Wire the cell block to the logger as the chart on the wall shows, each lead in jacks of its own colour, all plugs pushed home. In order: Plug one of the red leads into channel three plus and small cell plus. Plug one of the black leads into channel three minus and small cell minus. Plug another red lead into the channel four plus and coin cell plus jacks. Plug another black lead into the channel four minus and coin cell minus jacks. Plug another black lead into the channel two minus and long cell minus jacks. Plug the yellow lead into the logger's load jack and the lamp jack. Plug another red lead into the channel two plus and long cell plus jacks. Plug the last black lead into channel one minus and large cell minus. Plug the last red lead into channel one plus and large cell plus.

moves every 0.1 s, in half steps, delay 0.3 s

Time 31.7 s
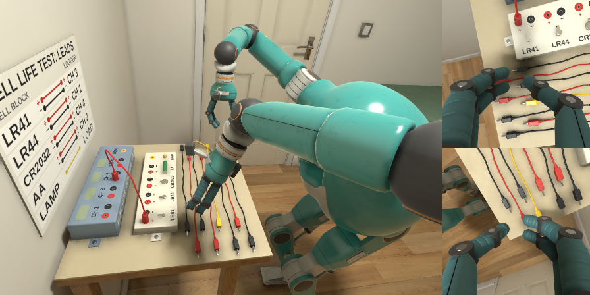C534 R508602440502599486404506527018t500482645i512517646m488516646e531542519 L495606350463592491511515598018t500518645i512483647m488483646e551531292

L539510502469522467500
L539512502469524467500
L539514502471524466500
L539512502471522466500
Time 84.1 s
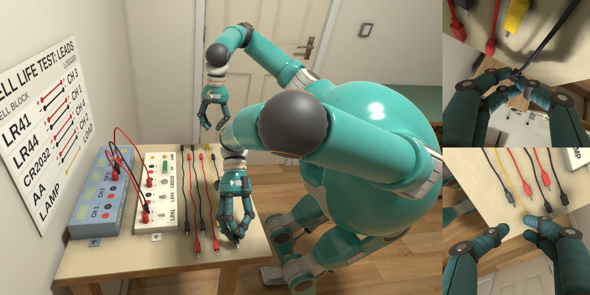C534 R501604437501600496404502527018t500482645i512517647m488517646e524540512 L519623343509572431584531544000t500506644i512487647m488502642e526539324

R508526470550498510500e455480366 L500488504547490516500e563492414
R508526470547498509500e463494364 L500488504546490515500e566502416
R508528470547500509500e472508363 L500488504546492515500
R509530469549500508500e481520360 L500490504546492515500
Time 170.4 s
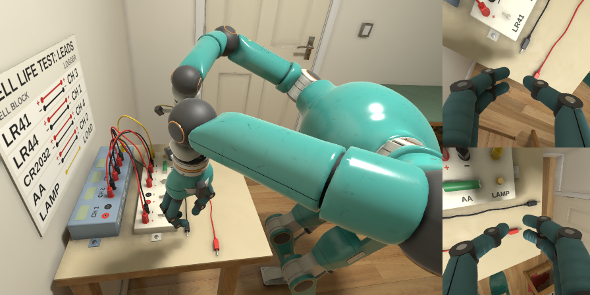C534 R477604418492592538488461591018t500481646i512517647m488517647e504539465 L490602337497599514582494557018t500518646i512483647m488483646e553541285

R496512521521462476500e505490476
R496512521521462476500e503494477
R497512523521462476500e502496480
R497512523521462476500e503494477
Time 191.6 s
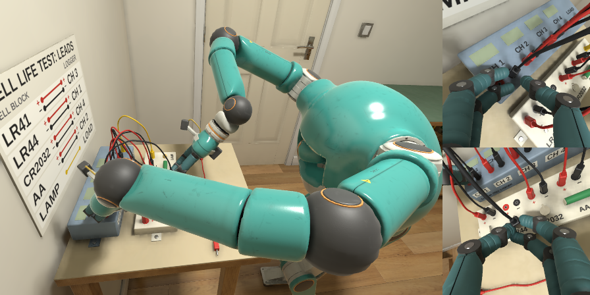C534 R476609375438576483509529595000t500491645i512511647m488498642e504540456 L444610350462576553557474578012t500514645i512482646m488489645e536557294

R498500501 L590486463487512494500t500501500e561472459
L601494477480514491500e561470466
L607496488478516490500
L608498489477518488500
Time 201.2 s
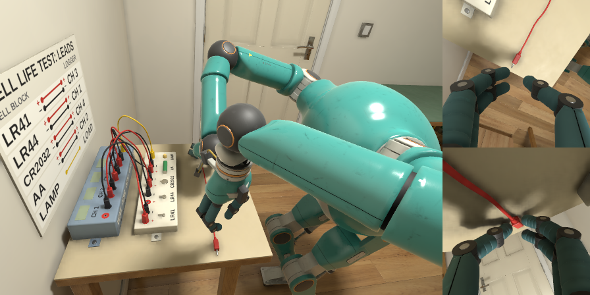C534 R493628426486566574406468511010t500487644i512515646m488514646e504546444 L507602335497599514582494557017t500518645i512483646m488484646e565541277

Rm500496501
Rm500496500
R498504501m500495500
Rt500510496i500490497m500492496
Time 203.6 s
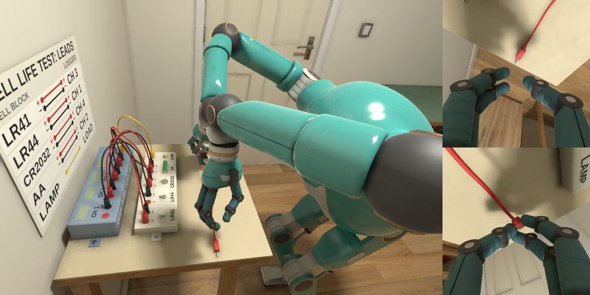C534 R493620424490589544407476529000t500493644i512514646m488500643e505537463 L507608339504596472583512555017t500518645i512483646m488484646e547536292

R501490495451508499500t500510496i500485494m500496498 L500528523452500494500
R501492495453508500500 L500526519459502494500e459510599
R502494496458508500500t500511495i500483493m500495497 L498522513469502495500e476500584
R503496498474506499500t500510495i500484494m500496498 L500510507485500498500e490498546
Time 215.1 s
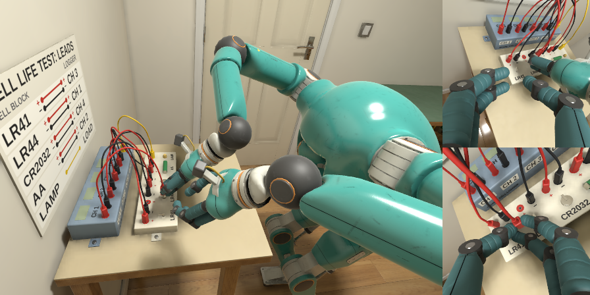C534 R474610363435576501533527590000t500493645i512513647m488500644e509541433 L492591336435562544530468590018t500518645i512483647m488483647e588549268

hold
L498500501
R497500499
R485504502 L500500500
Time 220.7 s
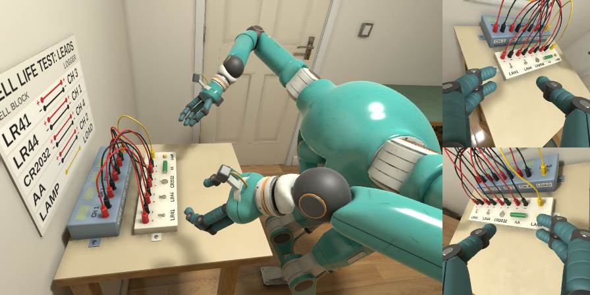C534 R481592425445561443455536582055t500464645i512535647m488535647e538543524 L497590336433557548533465588055t500536645i512465647m488465647e598551267

R498496527499488503500
hold
R499500503
hold
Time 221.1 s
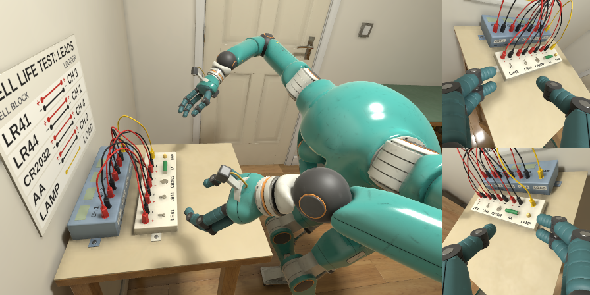C534 R480590436451557434442535573055t500464645i512535647m488535647e552551534 L497590336433557548532465588055t500536645i512465647m488465647e598552267

hold
hold
hold
hold
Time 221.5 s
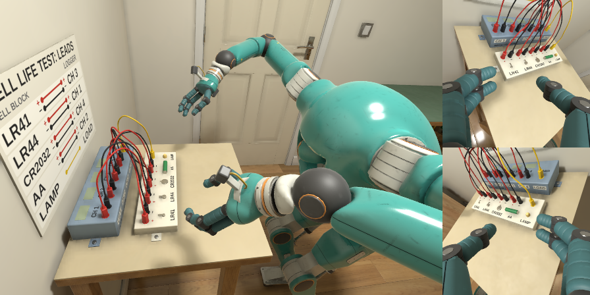C534 R480590437452557433441535573055t500464645i512535647m488535647e553552535 L497590336433557548532465588055t500536645i512465647m488465647e598552267

hold
hold
hold
hold
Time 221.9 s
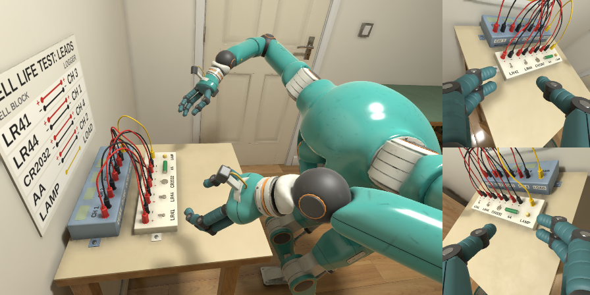C534 R480590437452557433441535573055t500464645i512535647m488535647e553552535 L497590336433557548532465588055t500536645i512465647m488465647e598552267

done
